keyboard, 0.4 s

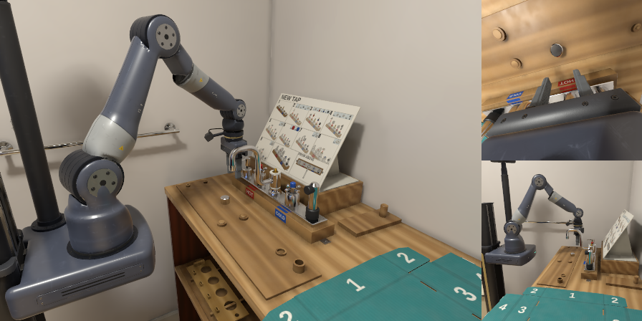R -26 394 981, 0 100 0, -50 0 87, 47. Base. Camera 510, 0 34 94, 100 1 0

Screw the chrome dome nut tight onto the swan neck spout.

> a30 f49 s18
